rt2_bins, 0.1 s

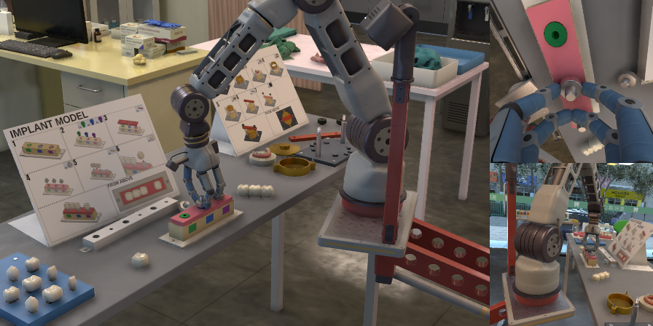R 667 246 77, -10 -14 -99, 84 -54 -1, 23, tips 18 -20 146, 18 19 146, -18 5 142, -18 -5 142. Base. Camera 83 1785 826, 28 -88 -37, -95 -30 0

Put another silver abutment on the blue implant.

0 126 131 128 128 128 82 239 128 128 128 128 128 128 128 128 128 128 128 128 128 128 128
